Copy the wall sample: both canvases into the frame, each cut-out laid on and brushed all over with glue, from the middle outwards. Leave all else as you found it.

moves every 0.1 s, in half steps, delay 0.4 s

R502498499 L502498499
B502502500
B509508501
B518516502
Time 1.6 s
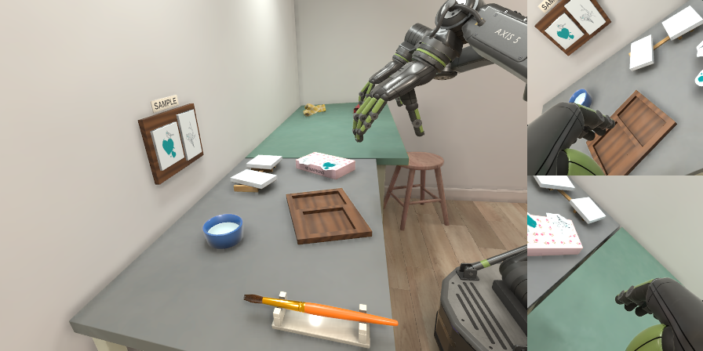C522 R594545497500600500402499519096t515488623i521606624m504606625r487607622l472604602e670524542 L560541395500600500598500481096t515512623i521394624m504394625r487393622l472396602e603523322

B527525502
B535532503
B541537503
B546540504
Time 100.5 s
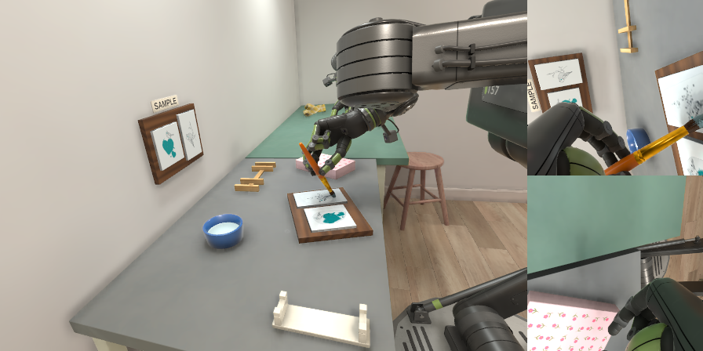C522 R551554471440558445571570497008t515530625i516563625m507544575r490540566l478539559e635503507 L523555393447557438576500435008t516465625i524443626m506442625r490457556l478458551e533504342

hold
hold
L495486496
L487474492
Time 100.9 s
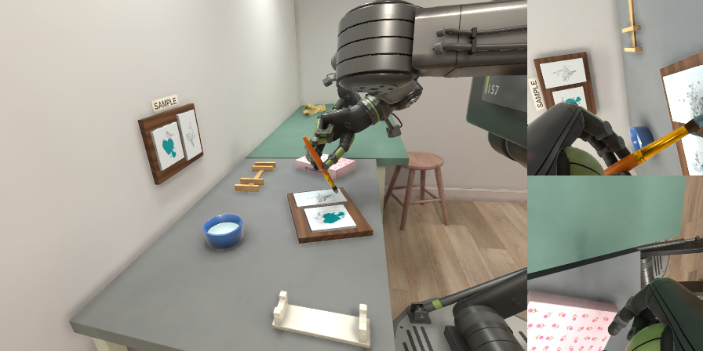C522 R551554471440558445571570497008t515530625i516563625m507544575r490540566l478539559e635504507 L524553392447557438576500435008t516465625i524443626m506442625r490457556l478458551e533501342

L462470482e494470470
L439474474e496450462
L416482465e495456450
L406490460e494476441
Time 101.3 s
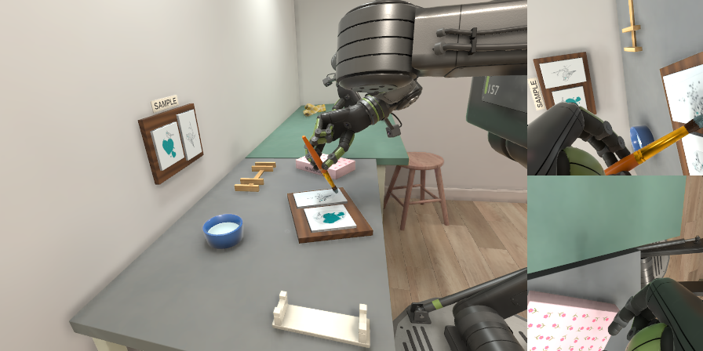C522 R551554472440558445571570497008t515530625i516563625m507544575r490540566l478539559e635504507 L524552392447557438576500435008t516465625i524443626m506442625r490457556l478458551e533500342

L402496458e493500435
L400496459e494508441
L403496459
L403496459t501483494
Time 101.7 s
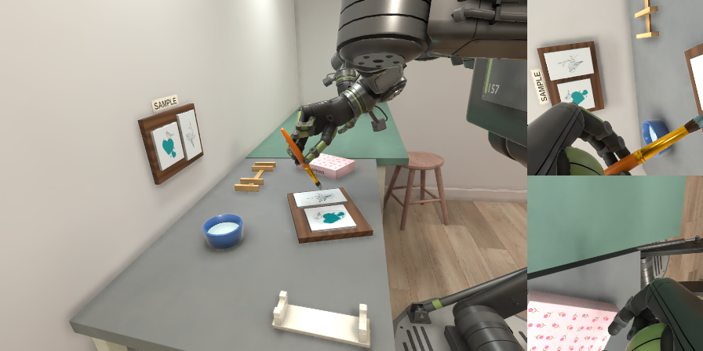C522 R551554471440558445571570497008t515530625i516563625m507544575r490540566l478539559e635503507 L512547388447557438576500435008t516465625i524443626m506442625r490457556l478458551e532492333

L403496459
L404496458
L408498460e501502480
L416506465
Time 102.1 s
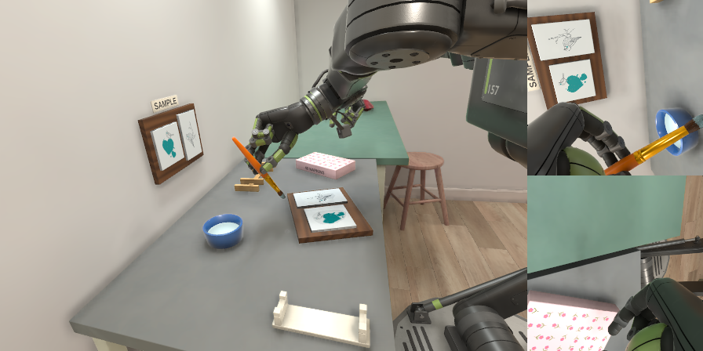C522 R551554471440558445571570498008t515530625i516563625m507544575r490540566l478539559e635504507 L490546379447557437576500435008t516465625i524443626m506442625r490457556l478458551e531492320

L442522479
L472538490
L493546500
L503544505
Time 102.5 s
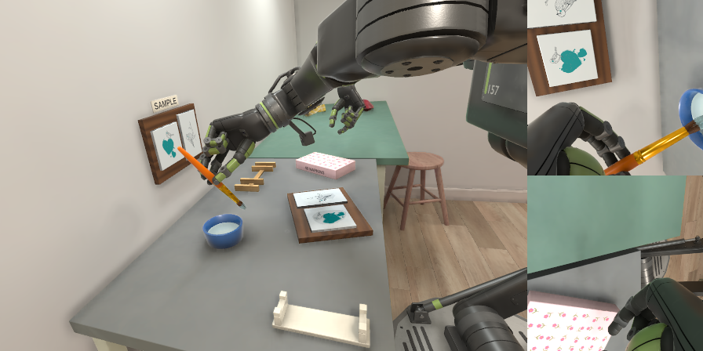C522 R551554471440558445571570497008t515530625i516563625m507544575r490540566l478539559e635504507 L469546371447557437576500435008t515465625i524443626m506442625r490457556l478458551e531493314

L508532504
L506518501
L501508497
L498502494
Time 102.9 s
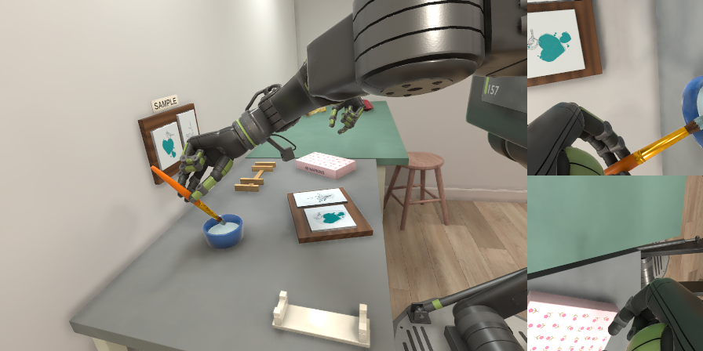C522 R551554472440558445571570497008t515530625i516563625m507544575r490540566l478539559e635504507 L460553368447557438576500435008t515465625i524443626m506442625r490457556l478458551e531499314

L497498492
L497496492
L498484494
L501472497e502476499
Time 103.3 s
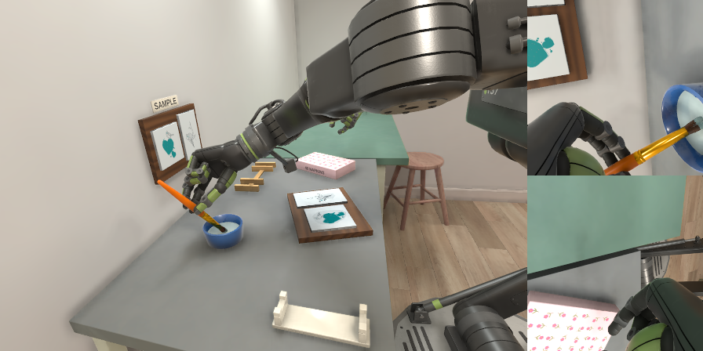C522 R551554472440558445571570497008t515530625i516563625m507544575r490540566l478539559e635504507 L461558369447557438576500435008t515465625i524443626m506442625r490457556l478458551e530502315

L502454499500500500500
L507442503
L526448509
L548462521
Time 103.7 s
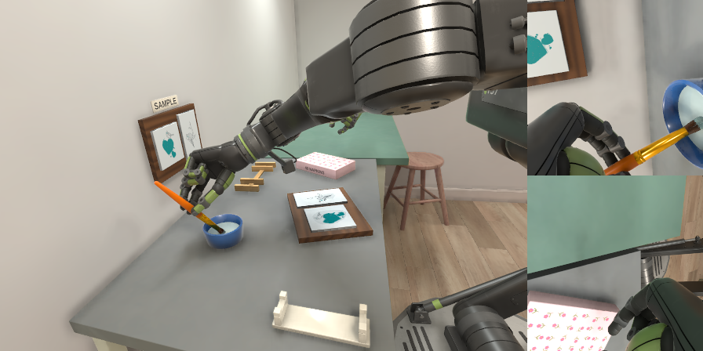C522 R551554471440558445571570497008t515530625i516563625m507544575r490540566l478539559e635504507 L460558367447557438576500435008t515465625i524443626m506442625r490457556l478458551e530502314

L574480535
L591492545e500488532
L601500550e500488543
L602500547
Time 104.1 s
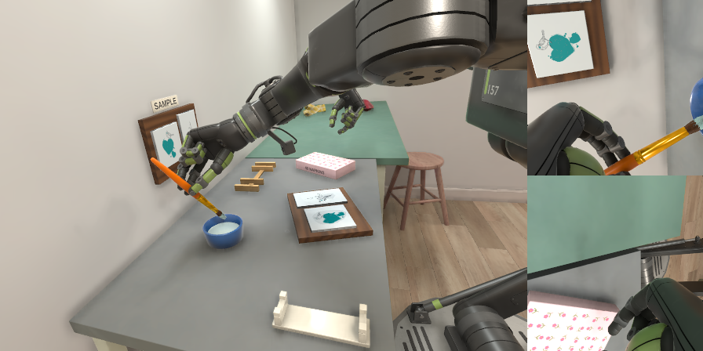C522 R551554471440558445571570497008t515530625i516563625m507544575r490540566l478539559e635504507 L462547369447557438576500435008t515465625i524443626m506442625r490457556l478458551e531495313

L602500547
L600500549
L600500549
L596504546e510508573
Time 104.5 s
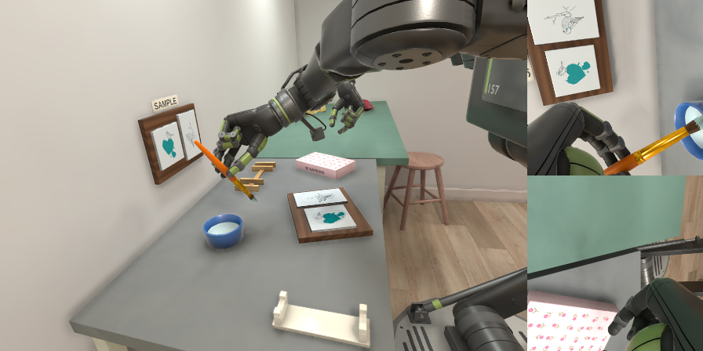C522 R551554472440558445571570497008t515530625i516563625m507544575r490540566l478539559e635503507 L480545378446557438576500435008t515465625i524443626m506442625r490457556l478458551e531492319

L578516537e510512561
L553528525e507534546
L527532511t503484494i498510496e502544525
L508526502e499534506
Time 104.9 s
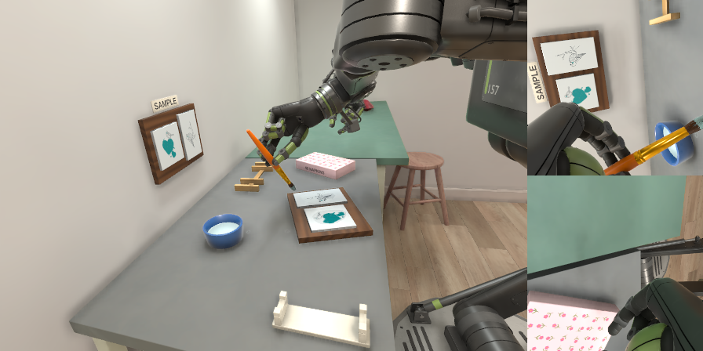C522 R551554472440558445571570497008t515530625i516563625m507544575r490540566l478539559e635504507 L502546389446557438576500435008t515465625i524443626m506442625r490457556l478458551e532493330

L501514497e501518504
Le501508504
Re502496499
hold
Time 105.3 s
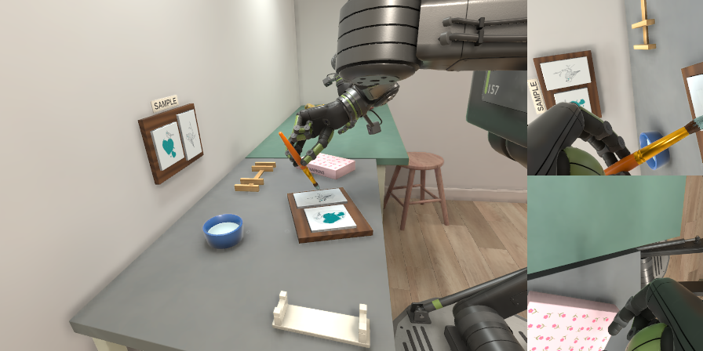C522 R551554472440558445571570497008t515530625i516563625m507544575r490540566l478539559e635504507 L514551395447557438576500435008t515465625i524443626m506442625r490457556l478458551e533499340

hold
hold
hold
L502510499e499518503
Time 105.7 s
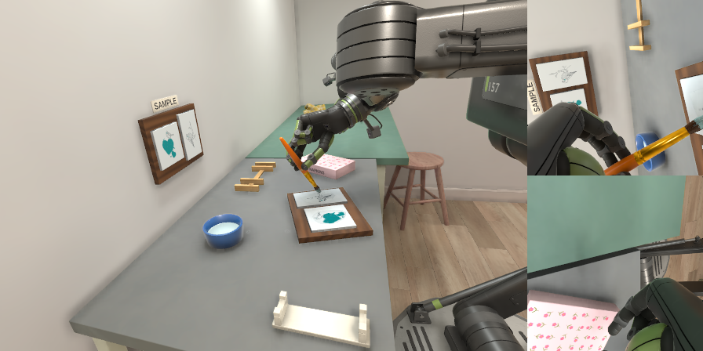C522 R551553471440558445571571498008t515530625i516563625m507544575r490540566l478539559e635503507 L514553395447557438576500435008t516466624i525444625m506442625r490457556l478458551e533501340

L506522501e500538500
L517518508e504548509
L531504518e509542525
L542498523e512520535
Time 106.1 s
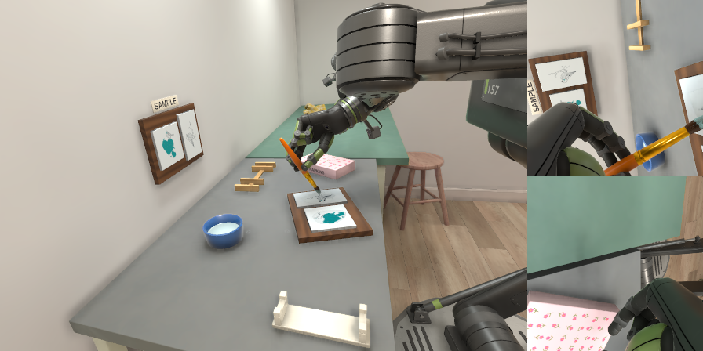C522 R551554471440558445571570497008t515530625i516563625m507544575r490540566l478539559e635504507 L514553395447557438576500435008t516466624i525444625m506442625r490457556l478458551e533502340

L544496523e514486546
L533484517e511466538
L511474505e505462518
L467484476e490488471
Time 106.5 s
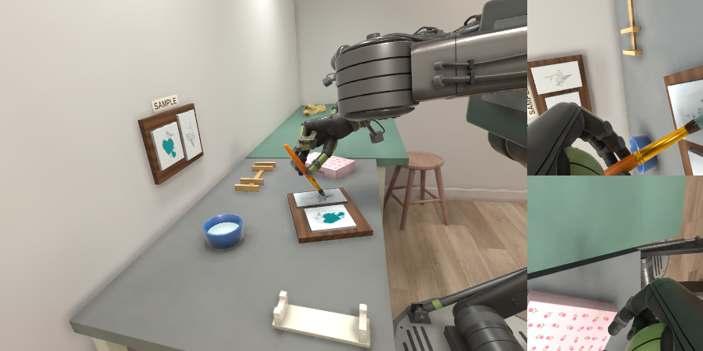C522 R551554471440558445571570498008t515530625i516563625m507544575r490540566l478539559e635503507 L517556397447558438576500435008t516466624i525444625m506442625r490457556l478458551e533510341

L431498455e480492441
L446514462
L483516482
L512512489
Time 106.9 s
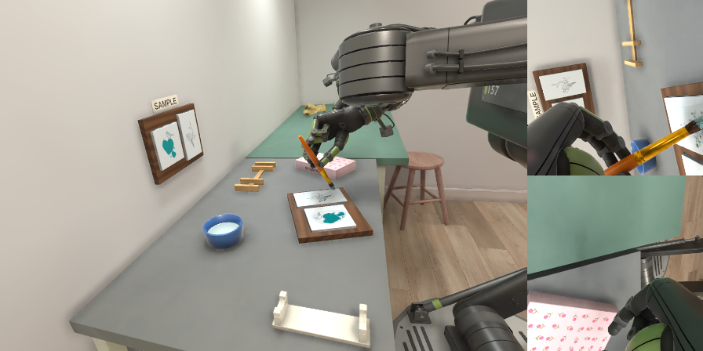C522 R551554472440558445571570497008t515530625i516563625m507544575r490540566l478539559e635504507 L523554401447557438576500435008t516466624i525444625m506442625r490457556l478458551e535505348

L525502483
L529498476
L530496473
L522486478e499480498
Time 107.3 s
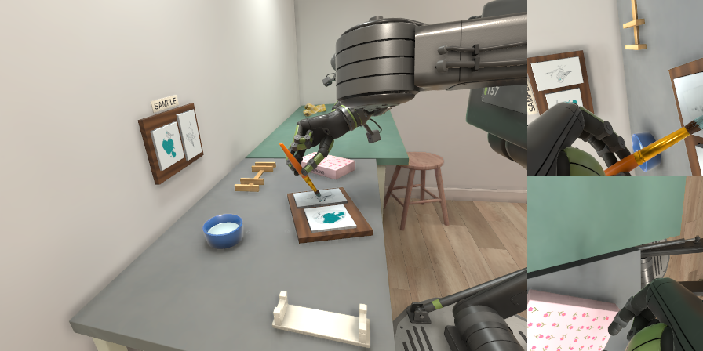C522 R551554471440558445571570498008t515530625i516563625m507544575r490540566l478539559e635504507 L514556394447558438576500435008t516466624i525444625m506442625r490457556l478458551e532505339

L509476492e502458506
L479482519e504472517
Re502502499 L456500539e506494523
L462512530e504504517
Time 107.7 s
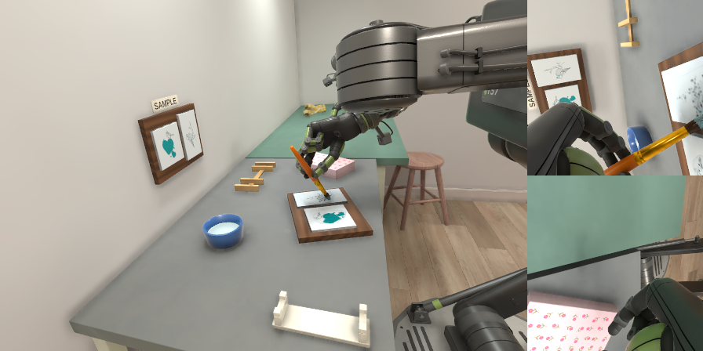C522 R551554471440558445571570497008t515530625i516563625m507544575r490540566l478539559e635504507 L519556390447557438576500435008t516466624i525444625m506442625r490457556l478458551e532506337

L487518506e502512506
L504508485e498504494
L511504473
L513498469
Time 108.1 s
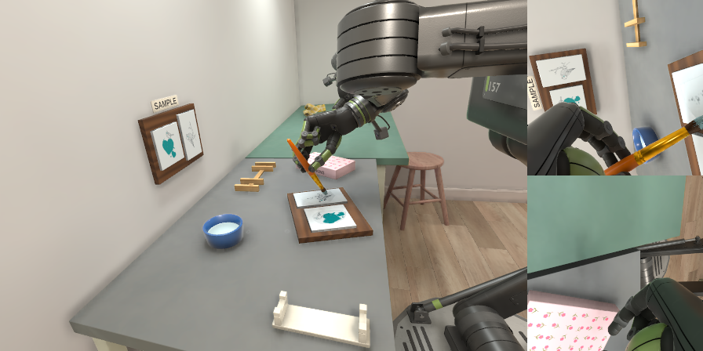C522 R551554472440558445571571498008t515530625i516563625m507544575r490540566l478539559e635503507 L516553393447557438576500435008t516466624i525444625m506442625r490457556l478458551e533501339

L513498469
L509486474
L505476489
L491482523
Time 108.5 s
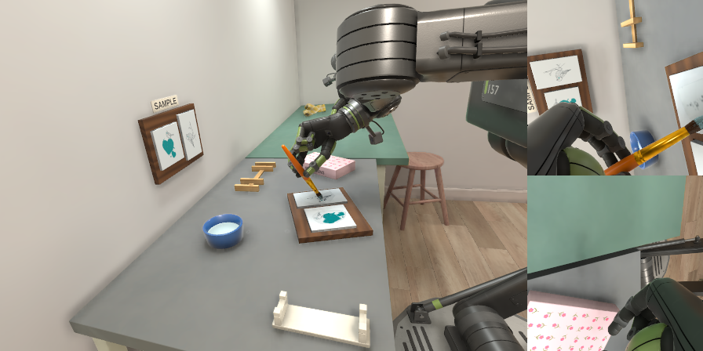C522 R551554471440558445571570497008t515530625i516563625m507544575r490540566l478539559e635503507 L515556392447557438576500435008t516466624i525444625m506442625r490457556l478458551e532502338

L482498548
L485512539
L495518511
L497512485
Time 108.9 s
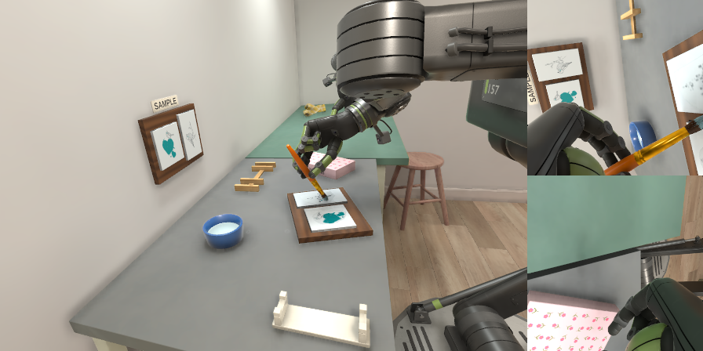C522 R551554471440558445571570498008t515530625i516563625m507544575r490540566l478539559e635503507 L516554388447557438576500435008t516466624i525444625m506442625r490457556l478458551e532501335

L497502473
L496498469e496488479
L496496469
L496486476
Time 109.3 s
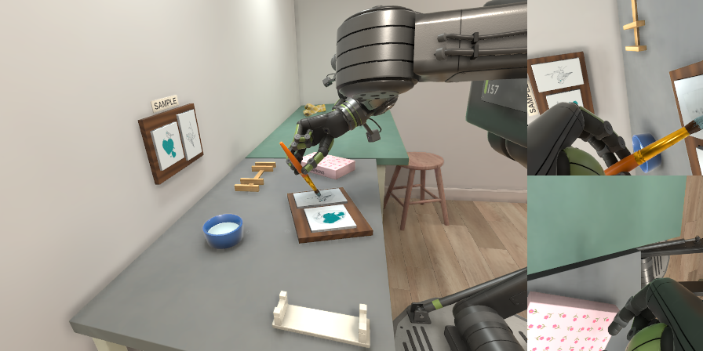C522 R551554472440558445571570497008t515530625i516563625m507544575r490540566l478539559e635503507 L514556395447557437576500435008t516466624i525444625m506442625r490457556l478458551e533503340

L496474483
L499480491
L501492494
hold
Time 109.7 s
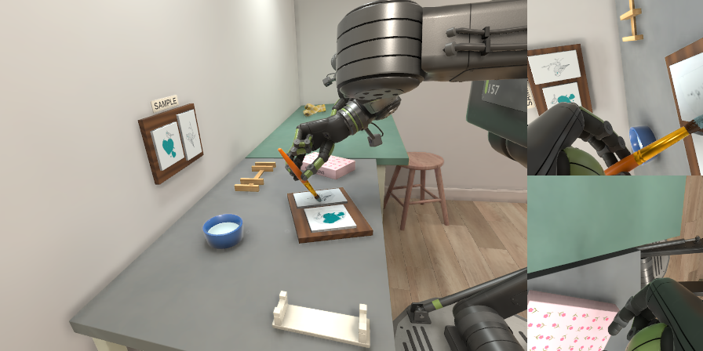C522 R551554471440558445571570498008t515530625i516563625m507544575r490540566l478539559e635503507 L513556389447557438576500435008t516466624i525444625m506442625r490457556l478458551e532501335

L502498499
hold
hold
L498486497
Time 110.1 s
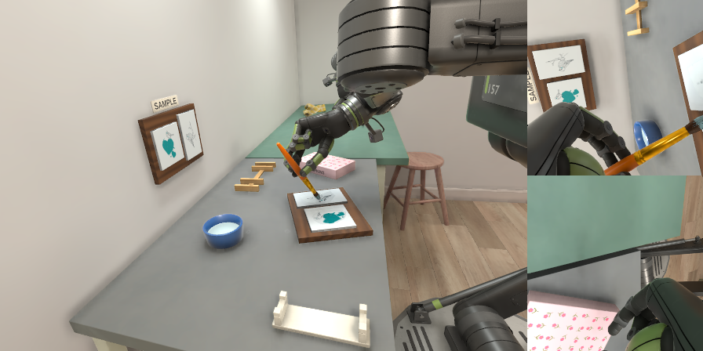C522 R551554471440558445571570497008t515530625i516563625m507544575r490540566l478539559e635503507 L512553387447557438576500435008t516466624i525444625m506442625r490457556l478458551e531499332

L488474493
L464470483
L439474474
L417482466
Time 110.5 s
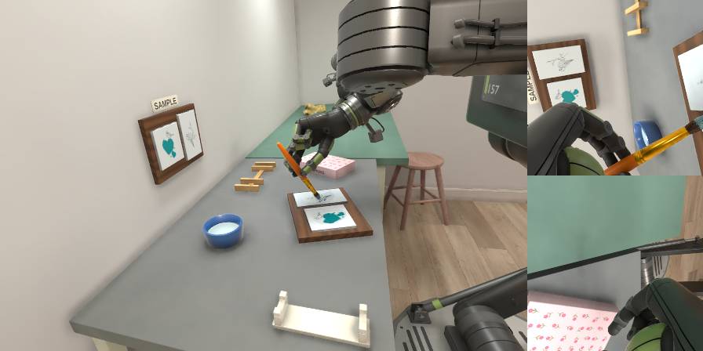C522 R551554472440558445571570497008t515530625i516563625m507544575r490540566l478539559e635503507 L512553387447557438576500435008t516466624i525444625m506442625r490457556l478458551e531499333

L407490461e499488452
L403496459e500490454
L404496461e501496458
L404494461e501502466
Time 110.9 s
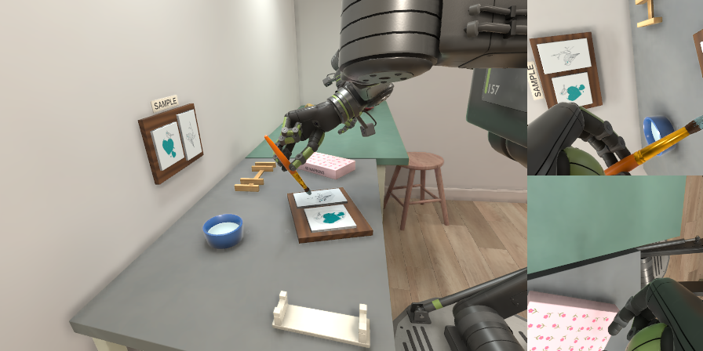C522 R551554472440558445571570497008t515530625i516563625m507544575r490540566l478539559e635503507 L505548384447557438576500435008t516466624i525444625m506442625r490457556l478458551e531496327

L404494461e501504473
L408498463e501506483
L418506468e499514491
L445524479e499518498
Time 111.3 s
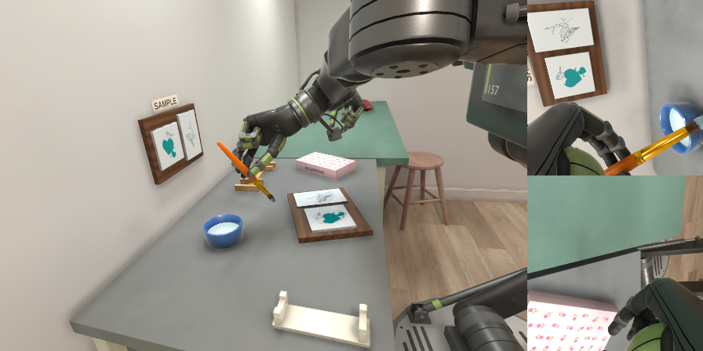C522 R551554471440558445571570498008t515530625i516563625m507544575r490540566l478539559e635504507 L484547376447557437576500435008t516466624i525444625m506442625r490457556l478458551e531494317

L472538490
L493546500
L505544504
L508532504
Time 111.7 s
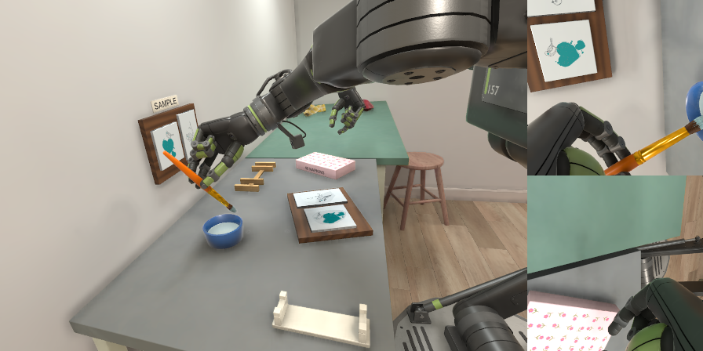C522 R551554471440558445571570497008t515530625i516563625m507544575r490540566l478539559e635504507 L464547369447557437576500435008t516466624i525444625m506442625r490457556l478458551e531496313

L506518501
L501506497
L498502494
L497498492
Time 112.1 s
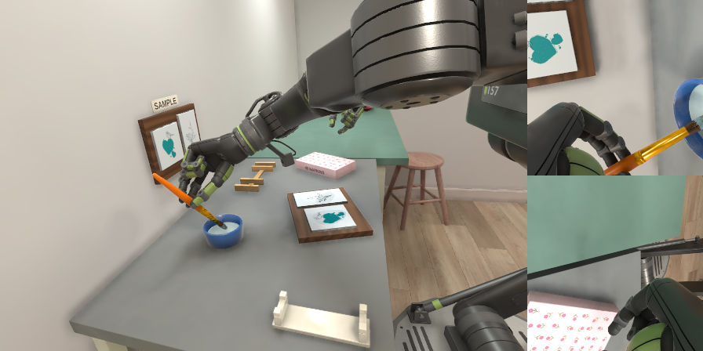C522 R551554472440558445571570497008t515530625i516563625m507544575r490540566l478539559e635504507 L460556368447557438576500435008t516466624i525444625m506442625r490457556l478458551e530501314

L497496492
L499486496
L501472497
L502454499
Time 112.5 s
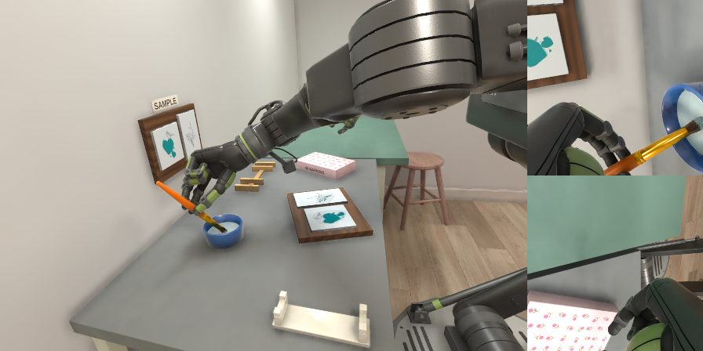C522 R551554472440558445571570497008t515530625i516563625m507544575r490540566l478539559e635504507 L460559368447557438576500435008t516466624i525444625m506442625r490457556l478458551e530503315

L506442501
L526448509e503464501
L548462521
L574480535
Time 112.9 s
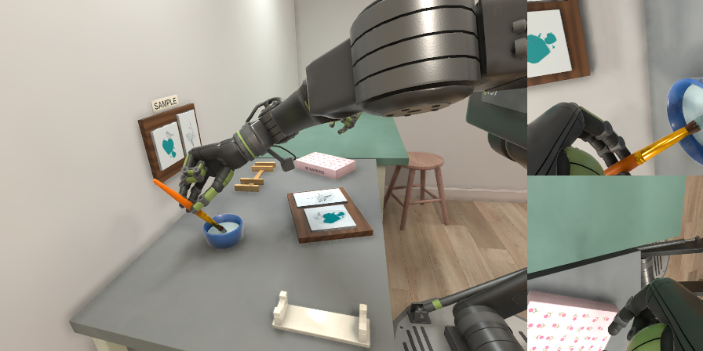C522 R551554471440558445571570497008t515530625i516563625m507544575r490540566l478539559e635504507 L460556367447557438576500435008t516466624i525444625m506442625r490457556l478458551e530502314

L592494544
L601498550
L601500550e500494550
L603500549
